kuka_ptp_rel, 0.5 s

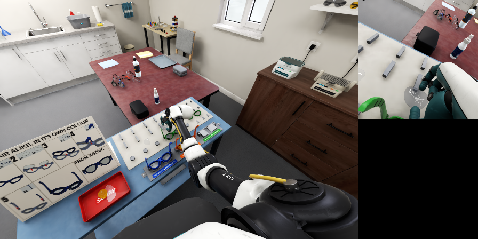R joints 32 1 66 24 -64 -13, 607 -164 42, -5 25 -97, 97 24 2, 19, tips 17 23 107, 17 69 108, 6 45 64, -10 41 58, -22 41 52. Torso joints 462. Base. Head -23 47. Camera 65 -34 714, 63 -26 -73, -39 -92 0

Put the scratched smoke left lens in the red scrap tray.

PTP_REL {A1 7.29, A2 -0.76, A3 -11.18, A4 0.04, A5 3.75, A6 -1.45}
GRIP(3.9)
